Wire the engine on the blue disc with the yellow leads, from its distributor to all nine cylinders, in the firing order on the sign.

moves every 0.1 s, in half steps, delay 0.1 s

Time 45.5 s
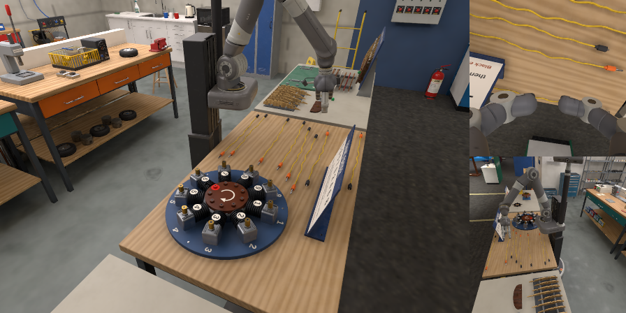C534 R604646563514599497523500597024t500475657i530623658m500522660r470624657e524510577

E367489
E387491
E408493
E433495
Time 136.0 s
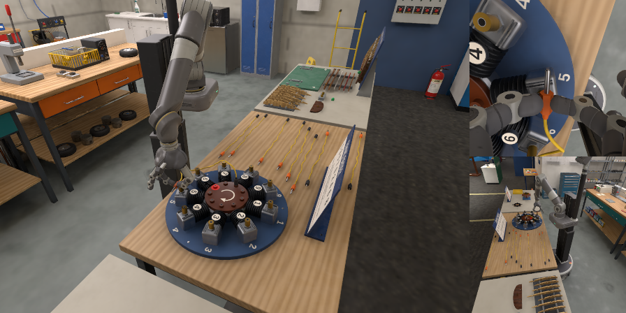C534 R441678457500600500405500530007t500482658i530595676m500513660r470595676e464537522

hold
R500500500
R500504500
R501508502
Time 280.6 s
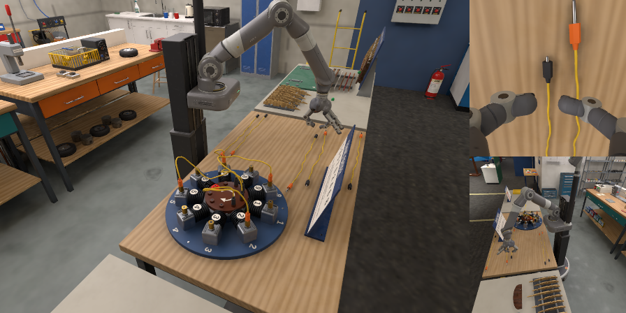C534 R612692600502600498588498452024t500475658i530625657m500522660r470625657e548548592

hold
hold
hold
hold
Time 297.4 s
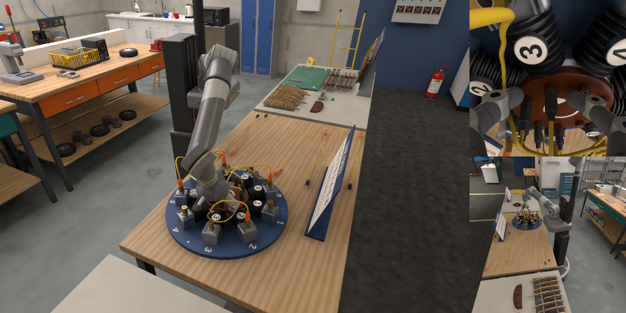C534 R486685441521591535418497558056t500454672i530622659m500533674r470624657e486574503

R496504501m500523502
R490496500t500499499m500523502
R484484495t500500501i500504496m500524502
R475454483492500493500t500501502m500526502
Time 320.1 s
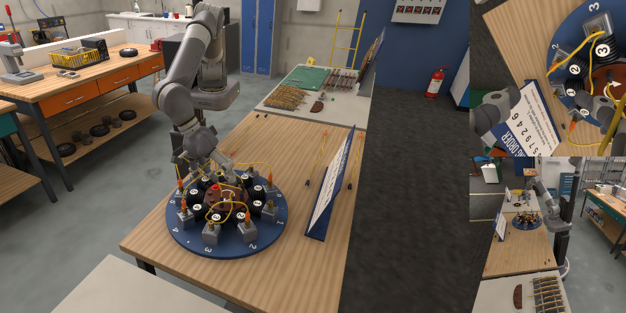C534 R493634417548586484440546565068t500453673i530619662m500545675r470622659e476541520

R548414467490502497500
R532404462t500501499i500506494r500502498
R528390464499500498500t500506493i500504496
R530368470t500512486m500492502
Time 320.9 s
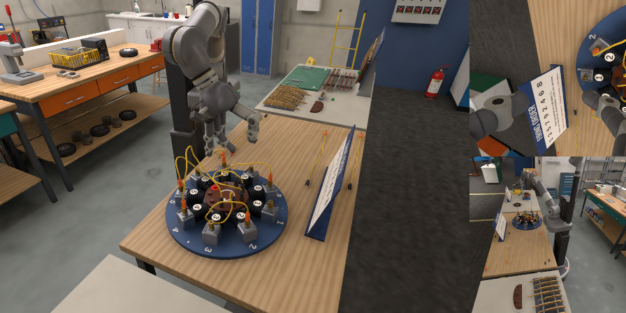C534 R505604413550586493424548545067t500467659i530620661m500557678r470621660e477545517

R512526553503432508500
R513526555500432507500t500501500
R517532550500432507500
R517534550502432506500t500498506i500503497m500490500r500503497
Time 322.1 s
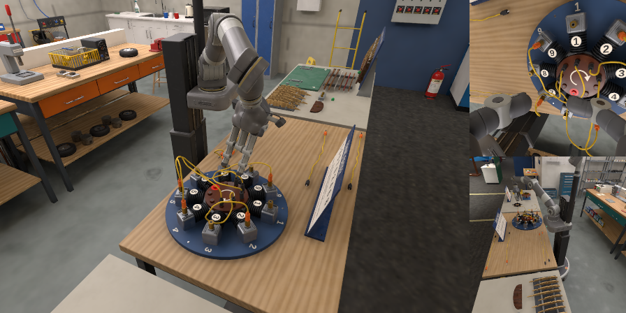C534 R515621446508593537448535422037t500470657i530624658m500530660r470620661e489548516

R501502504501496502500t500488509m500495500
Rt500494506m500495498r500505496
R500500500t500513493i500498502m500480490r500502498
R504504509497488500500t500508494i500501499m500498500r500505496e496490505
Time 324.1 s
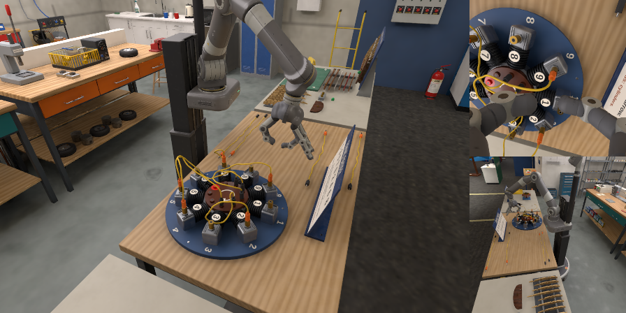C534 R540645478483599497597516482024t500475658i530623659m500522660r470625657e493526541

R539528529502436493500
R541526529502434493500
R541526529502434493500
R540528528505436494500
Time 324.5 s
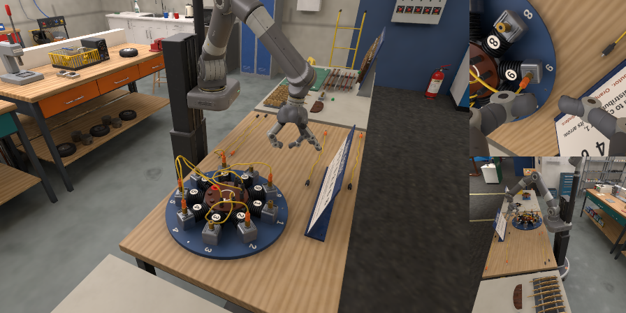C534 R549651485491599492594511532024t500475658i530623659m500522660r470625657e493526541

R542528526505436494500e493514478
R543528525505436494500
R542526526506434495500
R543528528506434495500
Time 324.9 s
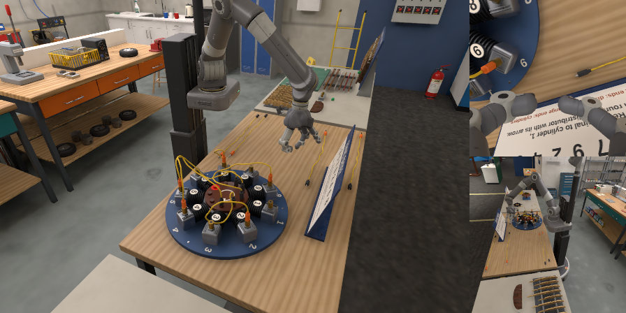C534 R559658491498600494567506574024t500475658i530623659m500522660r470625657e492529536

R543532525506434498500
R545536524506434498500
R547540523506436498500
R545550521507436500500
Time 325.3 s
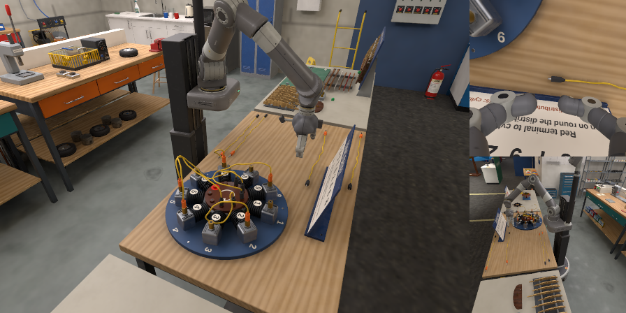C534 R569666496501600499522501598024t500475658i530623659m500522660r470625657e495537529

R549564519507436500500
R548574512506444501500
R544580505503458500500
R533578501503472500500e535568470
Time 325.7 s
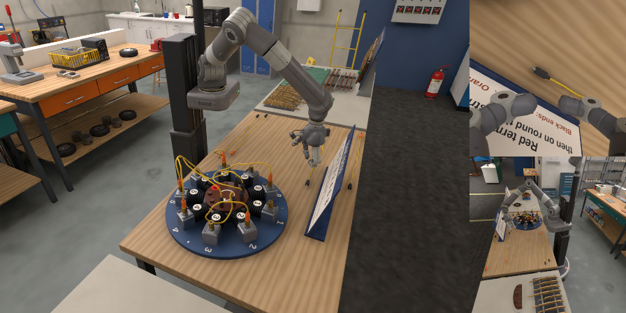C534 R579681499499600504480496598024t500475658i530623659m500522660r470625657e505552520

R522564496500486500500e525556477
R512544493e516534488
R503518498499500498500e508512497
hold
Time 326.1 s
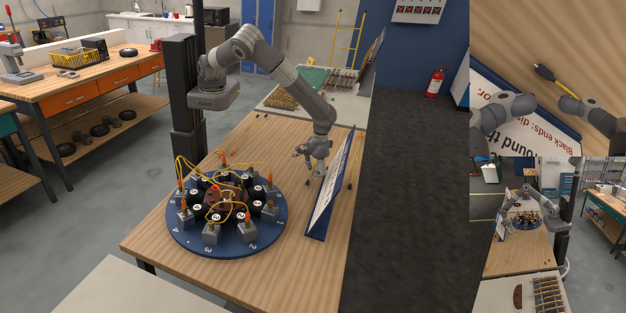C534 R582692499499600504473495596024t500475658i530623659m500522660r470625657e509561516

R499498498
hold
hold
R500470500500502500500
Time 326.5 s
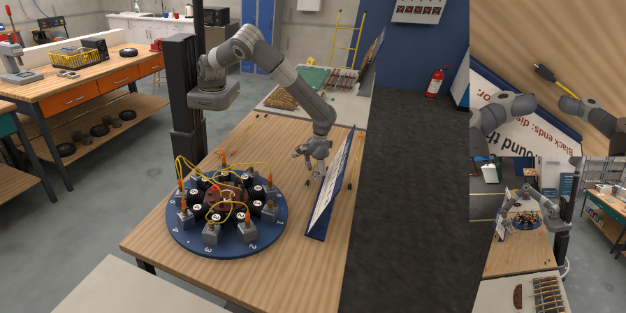C534 R582692498499600504473496596024t500475658i530623659m500522660r470625657e509561517

R500438500500508500500
R498412501500526500500
R495402504501544502500
R497406502501556502500
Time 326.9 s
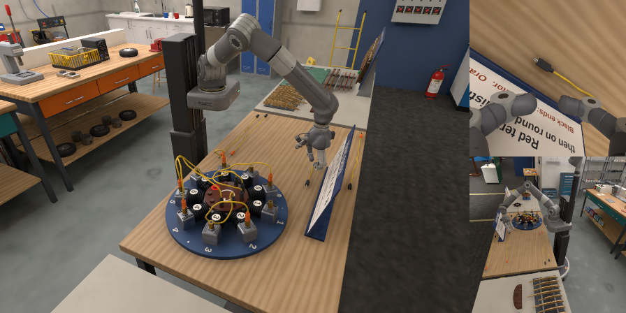C534 R582674498500600504492496600024t500475658i530623659m500522660r470625657e504549522

R497420502501564502500
R495432504501566502500
R495442504501566502500
R496452501500566500500e490468527
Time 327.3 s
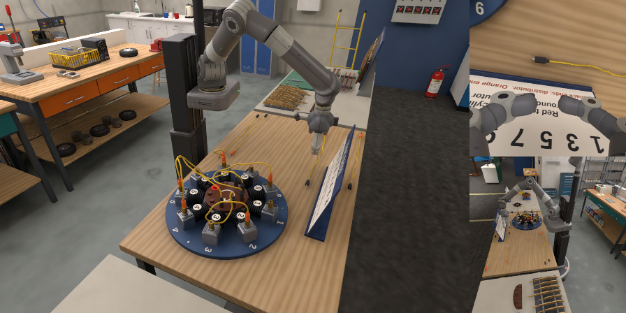C534 R581658499502600504541496591024t500475658i530623659m500522660r470625657e502539530

R496456501500566500500e492472526
R496460501501568502500e496474528
R497462502501568502500e499474528
R497466502501566502500
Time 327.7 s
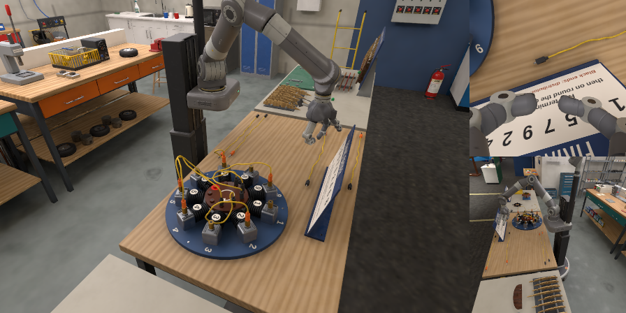C534 R580649499503600503581496558024t500475658i530623659m500522660r470625657e500532536

R494470502501566502500
R494474502500566500500
R494478502500566500500
R494484502501566502500
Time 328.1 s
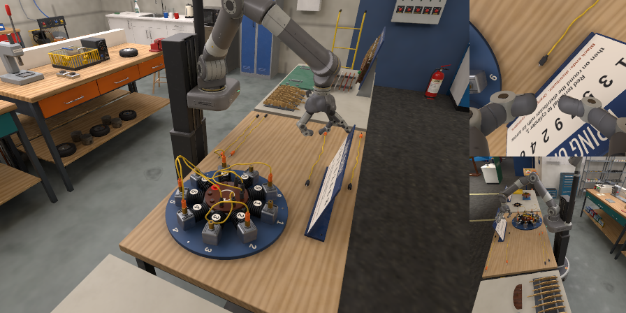C534 R579643500504600501599496510024t500475658i530623659m500522660r470625657e501528542

R496488501500566503500
R496492501498568501500
R494496502500568500500
R492502503500566500500
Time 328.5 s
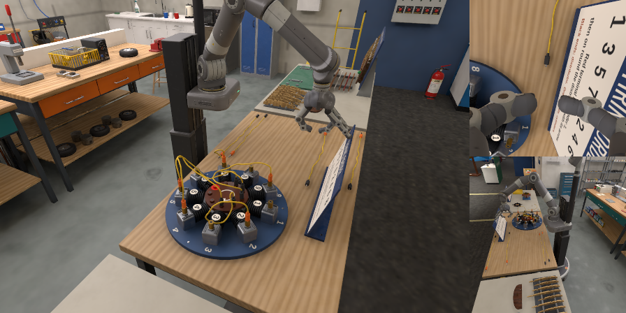C534 R578641500503600499591497459024t500475658i530623659m500522660r470625657e502525548

R494506502500566500500
R495510504500566500500e507498510
R494512502500566500500
R494518502500566500500
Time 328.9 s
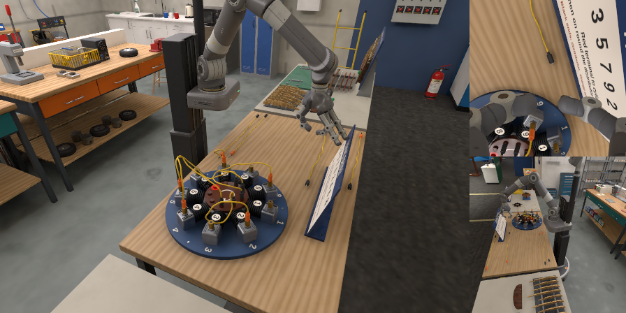C534 R576643500503600498559497419024t500475658i530623659m500522660r470625657e504525550

R492524503501568502500
R494528505501568502500
R494530502500566500500
R494534502498566501500
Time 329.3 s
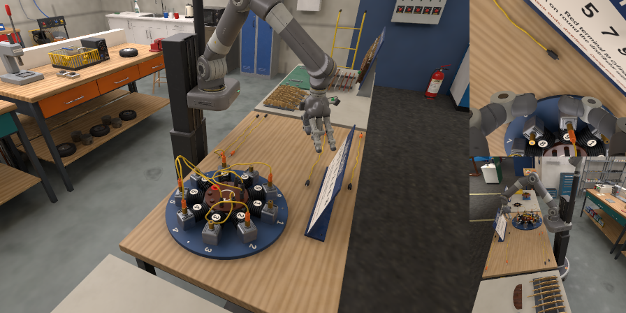C534 R575649501501600498510498401024t500475658i530623659m500522660r470625657e509526552

R494538505498566501500
R494542505500566500500
R494546502500568500500
R497550500500568500500e528520494
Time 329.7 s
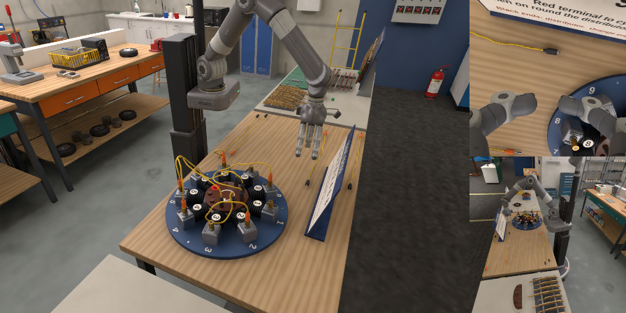C534 R573659502499600498459498409024t500475658i530623659m500522660r470625657e515529553

R500558500500566500500
R500568497498566501500
R503580498498564501500
R508586494500552500500
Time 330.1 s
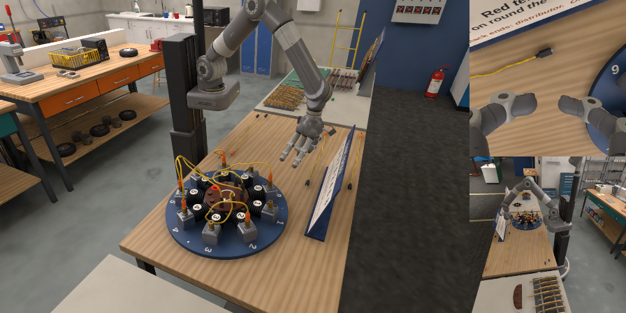C534 R574674501497600499420497440024t500475658i530623659m500522660r470625657e524536551

R512588489499538498500
R512574489499522498500
R510556493499510498500
R506528495
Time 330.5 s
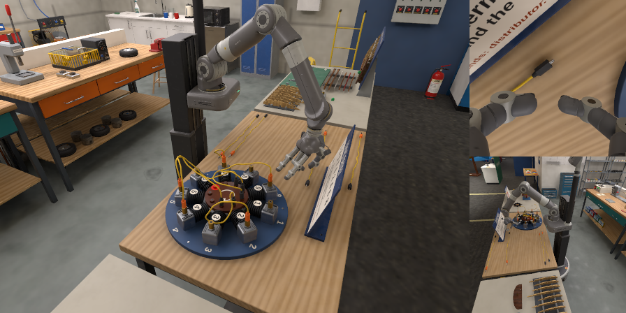C534 R576690499497600500409497458024t500475658i530623659m500522660r470625657e532548547

R502508499
hold
hold
R502514496t500496500m500504500
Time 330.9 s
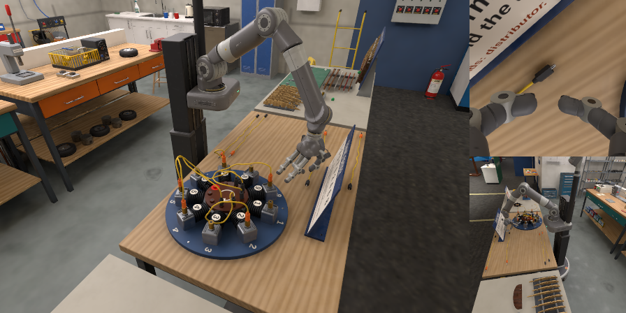C534 R576691499497600499410497457024t500475658i530623659m500522660r470625657e533548547

R504530489498500501500t500494500m500506500
R507544485498498501500e513536481
R508550484
R505544486
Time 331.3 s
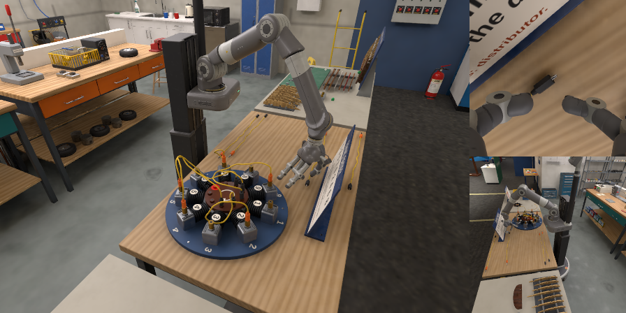C534 R578700496497600499410496457034t500470658i530623659m500528660r470625657e536556543

R502536493
R502524499
R500514500
R500506500
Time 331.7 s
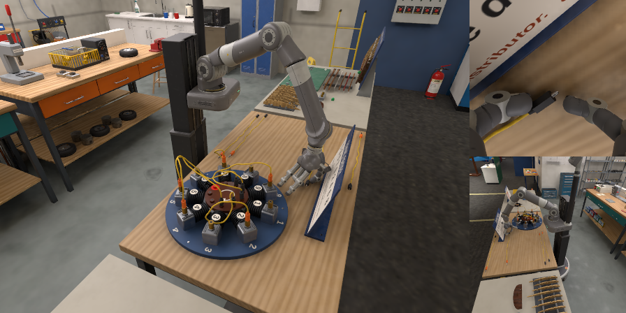C534 R578706495497600499410497457035t500470658i530623659m500528660r470625657e537560541

hold
hold
Rt500506500i500502498m500496500
Rt500507500m500495500
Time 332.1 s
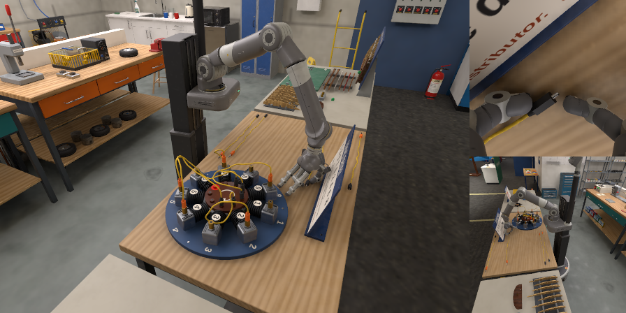C534 R578707495497600499410497457034t500470658i530623659m500528660r470625657e537560541

Rm500495500
Rm500495500
Rm500495500
Rt500502500m500495500
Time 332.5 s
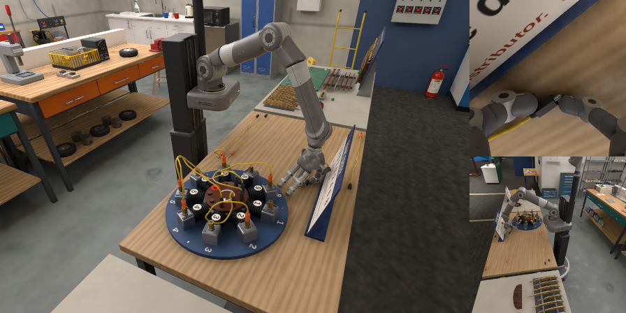C534 R578707495497600499410497457022t500476658i530622659m500522660r470625657e537560541

Rt500503500m500500499
Rt500499500m500499499
Rt500500499i500500499m500496498r500496504
Ri500496503r500493506
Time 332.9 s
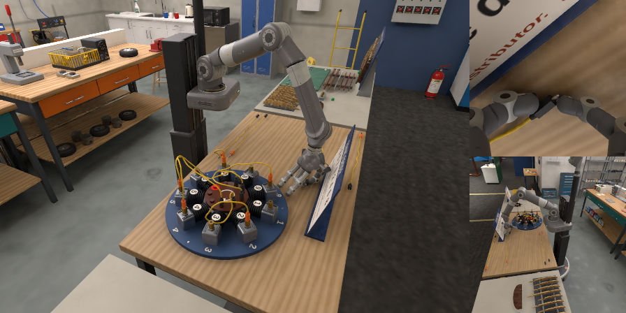C534 R578706495497600499410497457020t500477658i530621660m500520660r470625657e537560541

Rt500502499i500495504m500495499r500493506
Ri500496503m500496499r500492506
Rt500503499r500492506
Ri500499501m500497499r500492506
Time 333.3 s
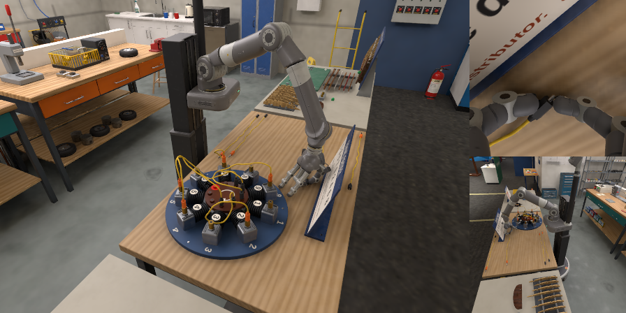C534 R578706495497600498410496457015t500478657i530613667m500516659r470615665e537560541

Rt500503499i500498501m500497499r500492505
Ri500498501r500492505
R500498500500500500500t500504499m500496499
R501496502t500504499i500495503m500495498r500493504
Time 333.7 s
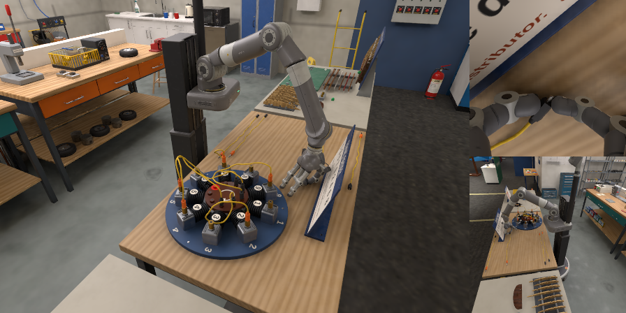C534 R578706495496600498410496457011t500480657i530611668m500514658r470609669e538560542

R501490502t500504499i500494504m500495498r500493504
R500486500i500493504m500496499r500493504
R499488498i500494503m500497500r500493504
R499492498t500502500i500497502m500499501r500496502
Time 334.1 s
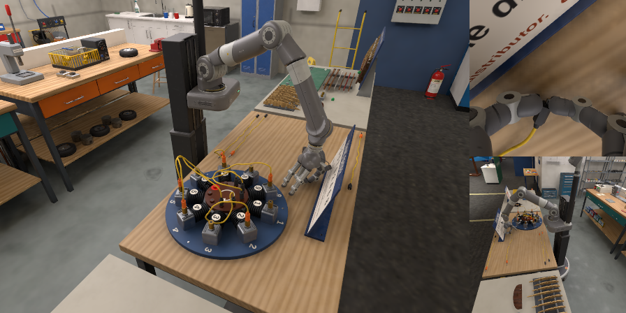C534 R578704495497600498410496457006t500482657i530603672m500511658r470601674e537558542

Rt500502500i500498501r500499500
R500498500t500503499m500498500r500502499
Rt500503499i500501499
Ri500501499r500502499
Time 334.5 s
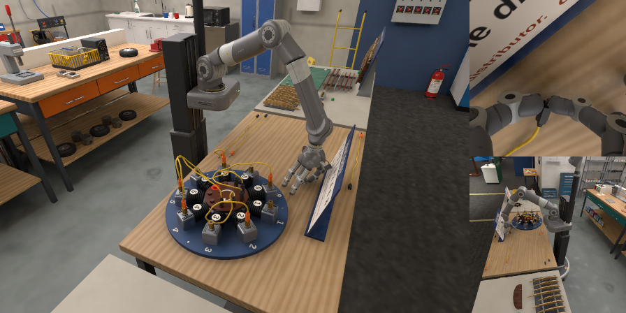C534 R578703495497600498410496457005t500483657i530602673m500511659r470601673e537558542

Rm500497499r500501499
Rt500503499
hold
hold
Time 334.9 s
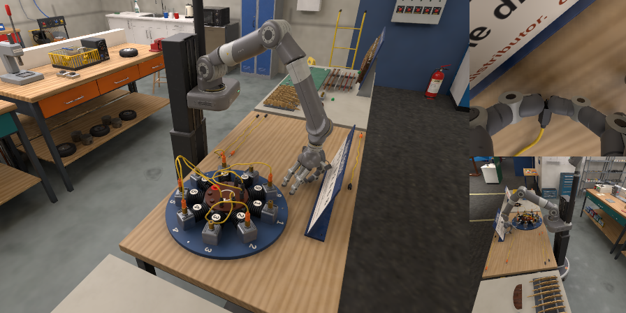C534 R578703495497600498410496457003t500484657i530602673m500510659r470602673e537558542

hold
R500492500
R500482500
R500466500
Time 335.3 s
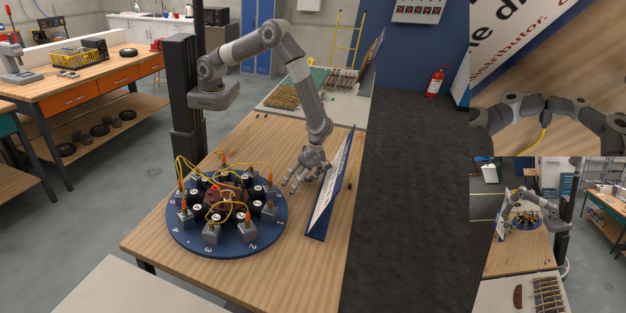C534 R578701495497600498410496457003t500484658i530602673m500510659r470602673e536557543

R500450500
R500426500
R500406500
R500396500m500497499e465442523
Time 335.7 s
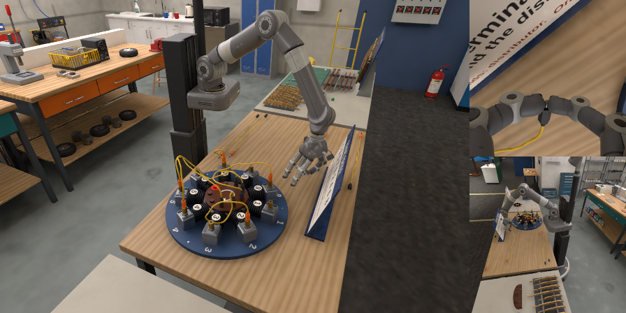C534 R578686495497600498410496457000t500485657i530602673m500509658r470602673e532547547

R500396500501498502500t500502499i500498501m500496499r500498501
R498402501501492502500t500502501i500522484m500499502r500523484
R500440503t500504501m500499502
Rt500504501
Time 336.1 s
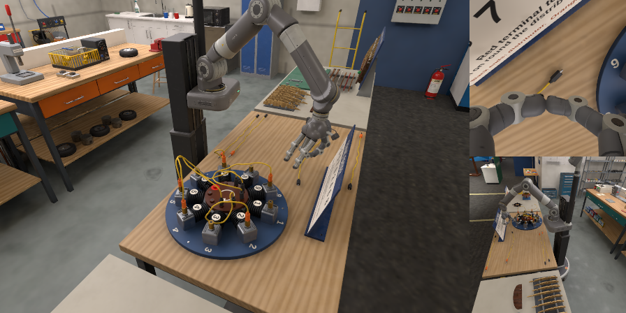C534 R578666496497600498411496454000t500487658i530617663m500508660r470618662e525537552

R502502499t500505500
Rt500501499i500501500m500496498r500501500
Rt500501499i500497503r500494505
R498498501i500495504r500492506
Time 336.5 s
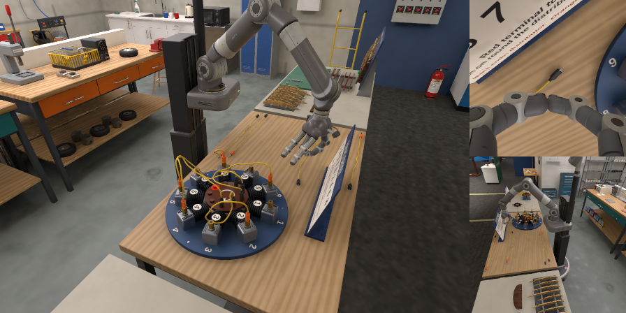C534 R578666496496600498412496454000t500488658i530624658m500508660r470624658e525537552

R498480501500504500500t500500499i500496503m500499499r500497502
R497456502500508500500t500494500i500501499m500506500r500505496
R489446508498524501500t500489500i500505496m500513500r500506495
R479452513500548503500t500489500m500514500
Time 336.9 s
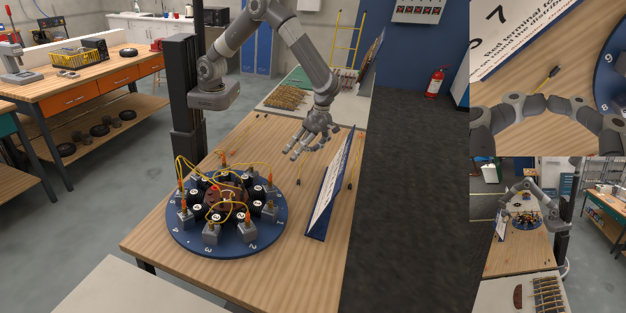C534 R577658496496600498408496462006t500483658i530622659m500512660r470619662e523533556

R475496513500558503500r500506495
R475552513501556504500
R479588513501548504500
R484600509500538503500
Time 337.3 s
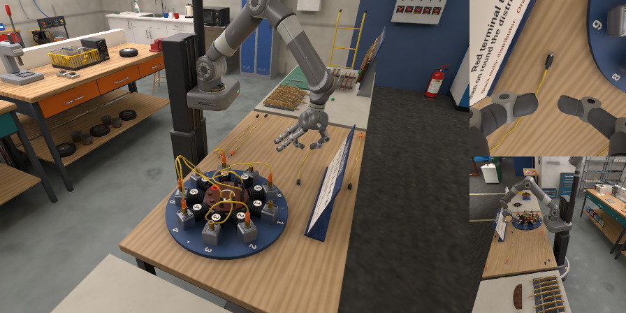C534 R572666499493600501400493503023t500476658i530624657m500522660r470624658e527535558

R488598507498528501500e533544478
R486594505498522501500
R492580503500514500500
R498562504500506500500
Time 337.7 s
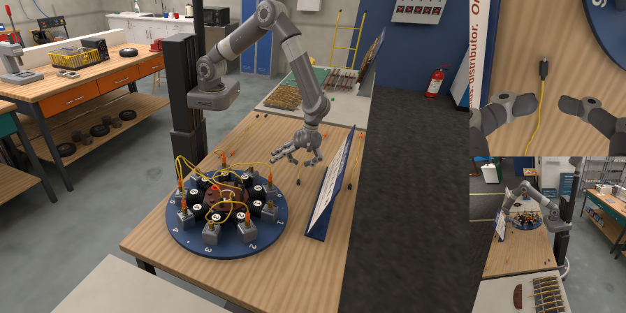C534 R569687501492600502403492521023t500476658i530624657m500522660r470624657e534545553

R500534503
R498512501
hold
hold
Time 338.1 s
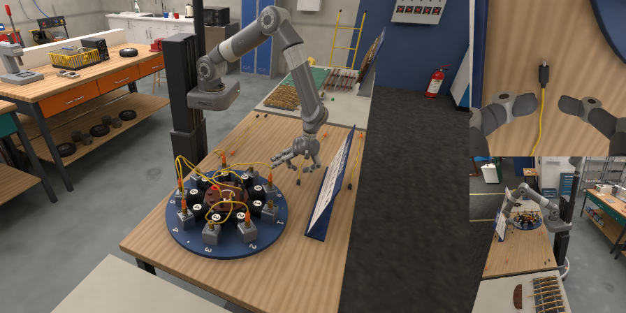C534 R569692501492600502403492522023t500476658i530624657m500522660r470624657e536548552

R499514496
R498530491
R498544487
R497548485
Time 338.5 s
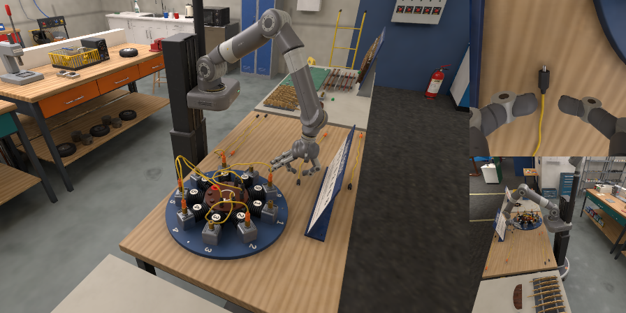C534 R569698499492600502403492521023t500476658i530624657m500522660r470624657e538552549

R496544488
R498534494
R500522497
R500514500
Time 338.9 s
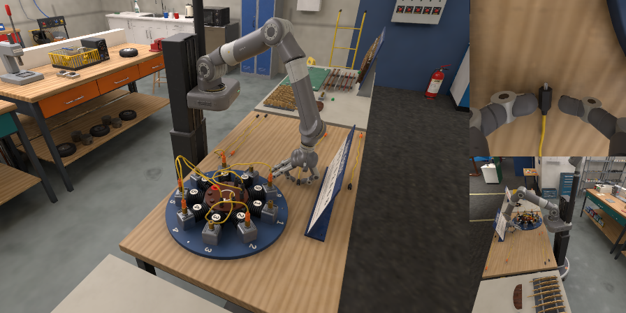C534 R568705497492600502403492521023t500476658i530624657m500522660r470624657e540558546

hold
R500502500
hold
Rt500507500m500495500
hold
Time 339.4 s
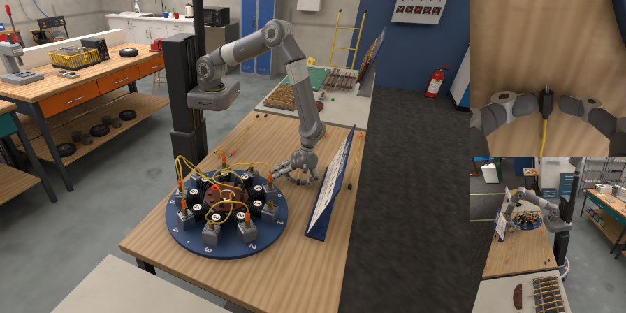C534 R568706497492600502403492521023t500476658i530624657m500522660r470624657e540559546

Rm500495500
Rt500504500m500495500
Rm500495500
Rt500498499m500499499
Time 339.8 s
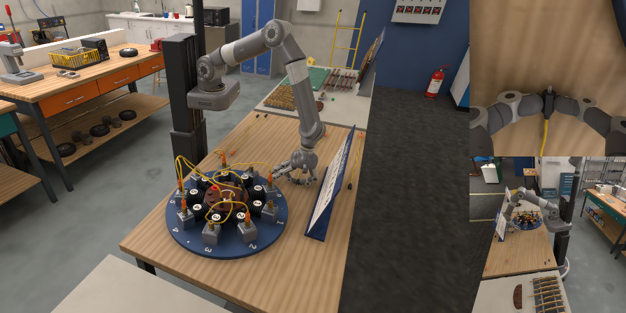C534 R568706497492600502403492521011t500482658i530624657m500517661r470624657e540559546

Rt500501498i500497503m500496497r500498501
Rt500501498i500493506r500496503
Rt500503498m500495498r500494505
Rt500502499m500496499r500493505
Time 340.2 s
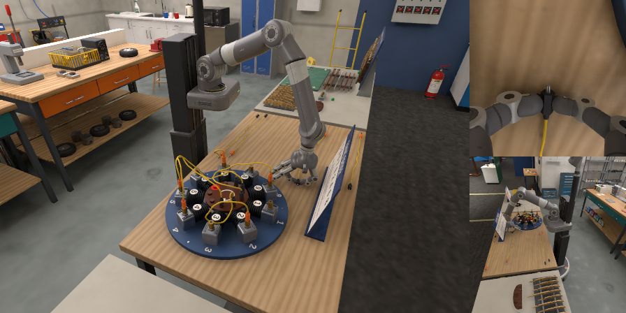C534 R568706497492600502403492522009t500482657i530621660m500515659r470621660e540559546

Ri500494505r500493505
Ri500494505r500493505
R500502500500500497500t500502499
Ri500497502r500497503
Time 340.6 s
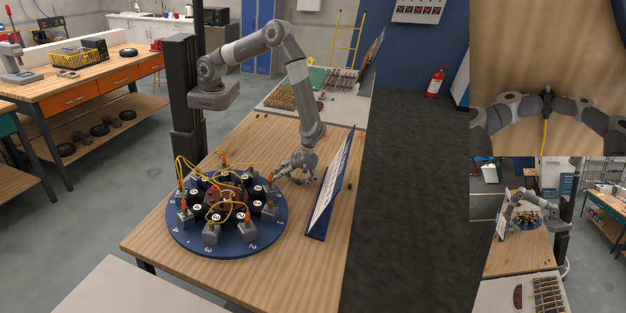C534 R568706497492600502403492522008t500482657i530617663m500514659r470612666e540559546

Ri500499500
Ri500499501
R499500498t500502500i500496503r500499500
R499494498i500495504r500501499
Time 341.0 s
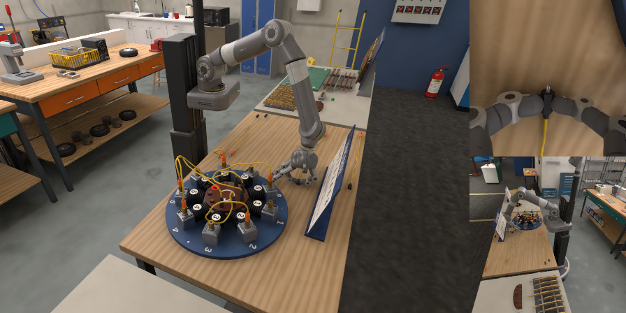C534 R569706497492600502403492522008t500483657i530616664m500514659r470611668e540559546

R497466500499500496500i500499501r500500499
R498420501498500491500t500503499i500499501m500496498r500499501e458430511
R497386512500500490500m500495498r500496502
R493376528t500504498m500494497r500495503
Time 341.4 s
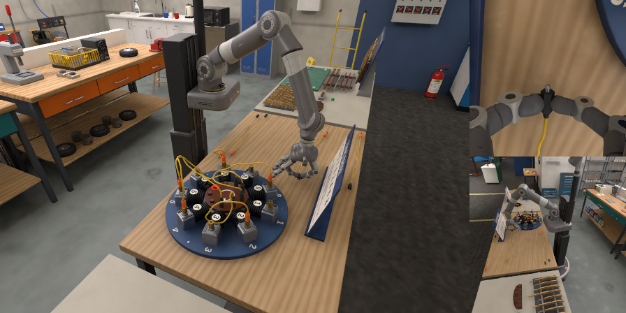C534 R568691498497600501403497522008t500483657i530614666m500514659r470610668e532546549

R490380540504498502500i500498501m500493497r500494504
R488384548505498506500t500505498i500498502m500492497r500494504
R486386552504500509500i500497502m500492496r500493504
R486386552506500511500t500506497i500494504m500491495e452446553
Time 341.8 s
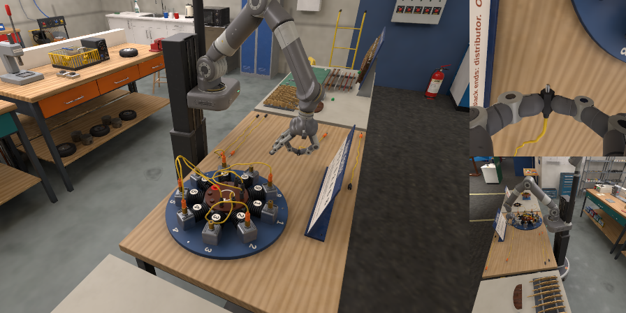C534 R565665508495600503403495522007t500483658i530612668m500514660r470603673e522529563

R489386553508498511500i500494504r500496502
R486386552508498511500i500495503r500495502
R486386552506500511500
R486386552506500511500i500497502r500496502
